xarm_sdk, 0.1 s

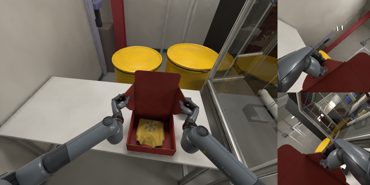R 580 -173 260, 86 51 -8, 51 -86 -1, 0, tips 17 40 122, 24 55 124, 6 55 123, -13 55 120. L 579 129 257, 84 -54 -8, -54 -84 1, 0, tips 18 -42 121, 24 -56 124, 6 -57 123, -14 -58 121. Base. Head 7 46. Camera 129 10 768, 69 8 -72, 12 -99 0
right.set_servo_cartesian([579.6, -173.0, 259.9, -175.7, -85.4, 26.4])
right.set_gripper_position(0)
right.move_thumb(17.3, 40.4, 122.2)
right.move_index(24.2, 54.7, 124.1)
right.move_middle(5.6, 54.9, 123.1)
right.move_ring(-13.3, 54.8, 120.2)
left.set_servo_cartesian([578.7, 129.0, 257.5, 170.3, -85.4, -23.1])
left.set_gripper_position(0)
left.move_thumb(18.2, -42.5, 121.1)
left.move_index(24.4, -56.4, 123.6)
left.move_middle(5.6, -56.9, 123.4)
left.move_ring(-13.5, -57.8, 120.7)
base.move(0.0, 0.0, 0.0)
head.move(6.8, 45.8)

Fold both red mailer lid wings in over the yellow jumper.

right.set_servo_cartesian([578.2, -169.1, 257.8, -172.9, -85.4, 24.0])
right.move_thumb(19.3, 55.4, 116.2)
right.move_index(23.2, 44.1, 119.9)
right.move_middle(5.6, 49.8, 121.0)
right.move_ring(-13.3, 53.0, 119.7)
left.set_servo_cartesian([576.5, 122.6, 256.3, 167.2, -85.3, -20.4])
left.move_thumb(19.2, -54.5, 116.1)
left.move_index(23.4, -45.6, 119.4)
left.move_middle(5.6, -51.7, 121.1)
left.move_ring(-13.5, -57.7, 121.5)
